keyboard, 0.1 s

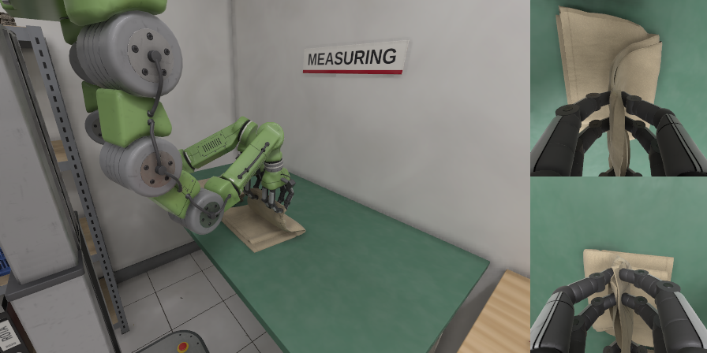R 51 426 752, 13 99 10, -79 17 -59, 2, tips 18 -11 145, 18 7 144, -18 9 144, -18 -8 144. L -32 429 855, 14 98 11, 79 -17 58, 0, tips 18 4 147, 18 -12 146, -18 -10 144, -18 8 146. Base. Camera 566, 0 39 92, 100 -1 0

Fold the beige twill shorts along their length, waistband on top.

R> a5 f7 s4 i1 l1 x2 L> a4 f6 s3 i1 l1
